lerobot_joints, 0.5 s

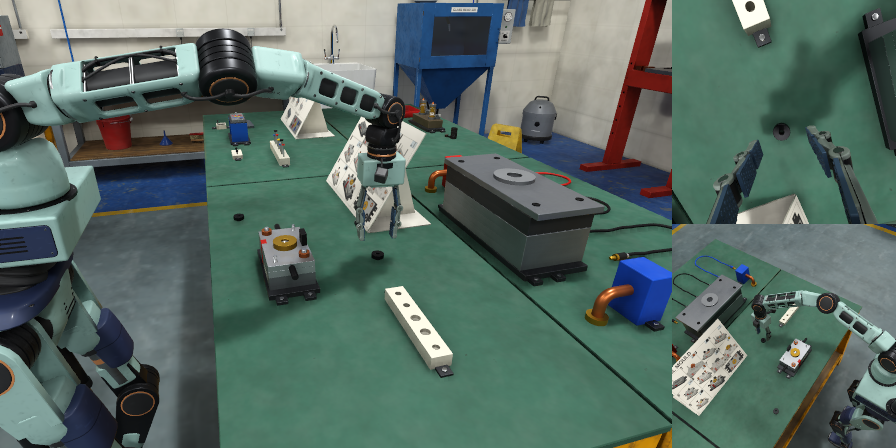R joints 12 76 45 49 -47 69 -62, 699 65 80, -1 1 -100, -100 8 1, 65. Torso joints 428. Base. Camera 361 -832 552, 23 87 -43, 97 -25 0
{"j1.pos": 11.7, "j2.pos": 76.3, "j3.pos": 45.3, "j4.pos": 49.0, "j5.pos": -47.0, "j6.pos": 68.9, "j7.pos": -62.2, "grip.pos": 47, "t1.pos": 428.0, "forward.pos": 0.0, "left.pos": 0.0, "turn_left.pos": 0.0}

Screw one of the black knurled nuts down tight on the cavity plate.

{"j1.pos": 11.2, "j2.pos": 77.7, "j3.pos": 44.7, "j4.pos": 48.4, "j5.pos": -47.6, "j6.pos": 67.0, "j7.pos": -63.4, "grip.pos": 47, "t1.pos": 428.0, "forward.pos": 0.0, "left.pos": -0.1, "turn_left.pos": 0.0}
